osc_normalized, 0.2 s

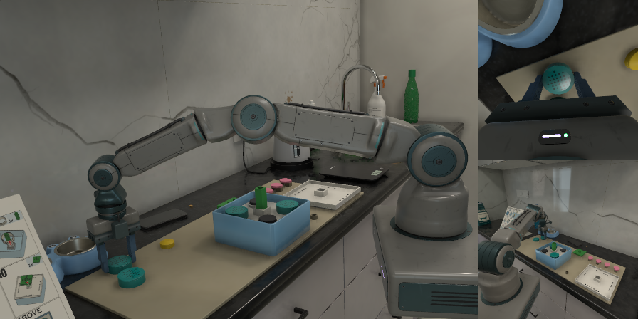R 770 81 26, 3 -3 -100, -64 -77 0, 59. Base. Camera 260 975 506, 21 -95 -25, -98 -20 -7

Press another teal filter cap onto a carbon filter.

[-0.023, -0.010, 0.155, 0.000, 0.000, 0.000, 0.15, 0.000, 0.000, 0.000]
